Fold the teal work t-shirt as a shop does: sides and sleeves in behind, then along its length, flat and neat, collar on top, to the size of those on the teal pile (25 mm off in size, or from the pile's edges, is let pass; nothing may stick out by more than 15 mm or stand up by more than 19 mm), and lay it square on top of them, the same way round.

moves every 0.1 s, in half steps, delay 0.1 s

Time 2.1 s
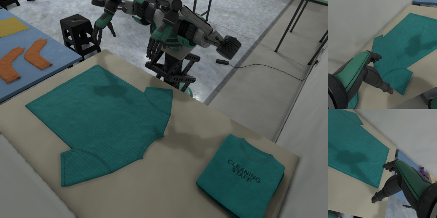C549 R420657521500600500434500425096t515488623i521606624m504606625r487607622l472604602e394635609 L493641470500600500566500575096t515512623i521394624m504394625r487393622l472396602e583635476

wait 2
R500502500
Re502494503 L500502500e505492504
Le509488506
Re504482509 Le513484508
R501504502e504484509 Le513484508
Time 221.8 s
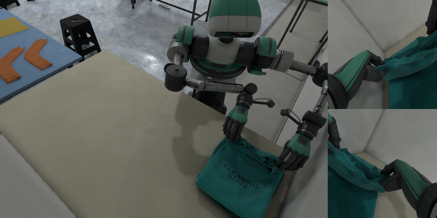C549 R580678370485585449452448429003t513543622i522561626m503561626r487555622l472556609e515647427 L618678341465586461553552568000t522457622i524440627m504443625r487449622l472447609e699646442

R507516510 L508518512502500499500
R507518510502500499500 L507518510
R507514510502500499500 L506514508502500499500
R506512508 L506512508
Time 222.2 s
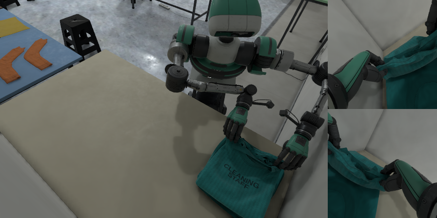C549 R582682372485585450452449428003t513543622i522561626m503561626r487555622l472556609e517648427 L620682343466586462553551568000t522457622i524440627m504443625r487449622l472447609e699646444

R503508505
L501502502
hold
R500498500
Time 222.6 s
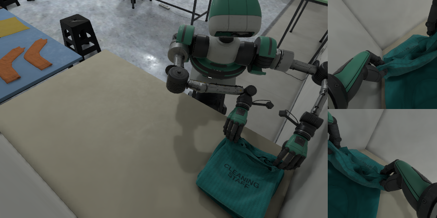C549 R583684373485585450452450428003t513543622i522561626m503561626r487555622l472556609e517649427 L620684344467586462553550569000t522457622i524440627m504443625r487449622l472447609e700646445

hold
hold
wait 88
R502502503 L502500503
R503504505 L504504507
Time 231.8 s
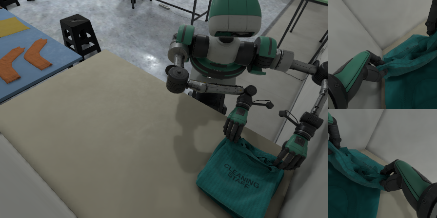C549 R583684373485585450452450428003t513543622i522561626m503561626r487555622l472556609e517649427 L620684344467586463553550569000t522457622i524440627m504443625r487449622l472447609e700646445

R506506508498500501500 L506508508498500501500
R507508510 L504508509
R507510510498500501500 L505508511
R507510510e506516501 L508510512498500501500
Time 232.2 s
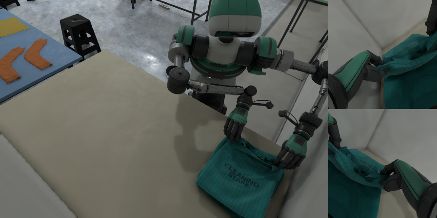C549 R584685375485585449452449428003t513543622i522561626m503561626r487555622l472556609e519650427 L621685346466586462553551568000t522457622i524440627m504443625r487449622l472447609e701647447

R508510512498500501500e506522501 L509512511
R509512513e507522500 L508514512498500501500
R509514513497500502500 L509514513498500501500
R509512511 L509512513498500501500
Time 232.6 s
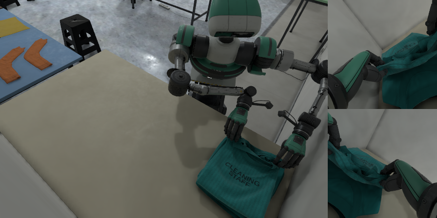C549 R586688377484584448453448429003t513543622i522561626m503561626r487555622l472556609e520654427 L623688348466585461552552568000t522457622i524440627m504443625r487449622l472447609e702647449

R509512511e512494499 L508510512497500502500
R508512512498500501500e512484499 L507512510
R507510510e511482498 L507512510498500501500
R506510508498500501500e511486498 L507512510
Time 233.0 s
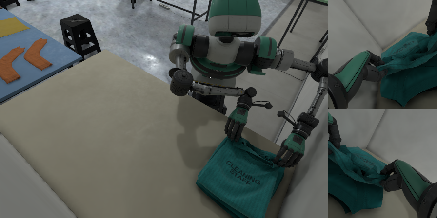C549 R587691379483583447454446430003t513543622i522561626m503561626r487555622l472556609e522653427 L625691350465584459551554567000t522457622i524440627m504443625r487449622l472447609e703647452

R506510508498500501500e511490498 L506512508498500501500
R506506506e510490501 L504508507
R503508505498500501500e507494500 L504506507
R503506505e507496500 L503504505498500501500
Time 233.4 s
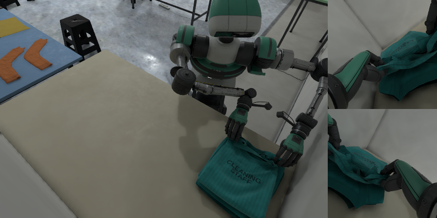C549 R589693381483582446454445431003t513543622i522561626m503561626r487555622l472556609e525651426 L626693352464583458551555566000t522457622i524439627m504443625r487449622l472447609e703648454

hold
hold
hold
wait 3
R500500500 L500502500
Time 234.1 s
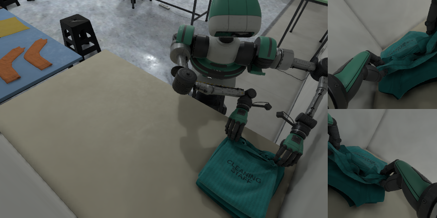C549 R589694381483582446454444431003t513543622i522561626m503561626r487555622l472556609e526650426 L626694352464583458551556566000t522457622i524439627m504443625r487449622l472447609e703648455

R500502500 L500502500498502501500
R500504500 L500504500499502503500
R500506500 L499506498
L498504497
